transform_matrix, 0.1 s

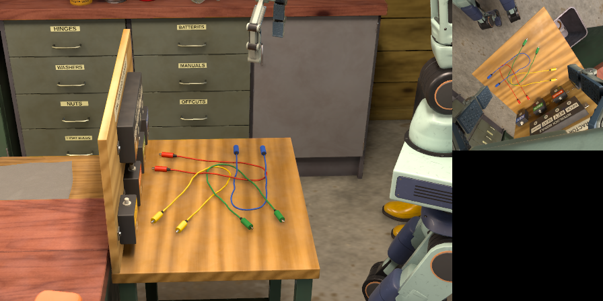R 395 177 439, 0 0 -100, 0 100 0, 138. Base. Camera -65 1520 1043, 33 -79 -52, -92 -38 0
matrix: -1.000 0.000 -0.001 0.395 0.000 1.000 0.000 0.177 0.001 0.000 -1.000 0.439; gripper: 0.138
base: 0.000 0.000 0.000

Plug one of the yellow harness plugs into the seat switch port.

matrix: -1.000 0.000 0.000 0.395 0.000 1.000 0.000 0.177 0.000 0.000 -1.000 0.439
base: 0.027 0.003 0.000
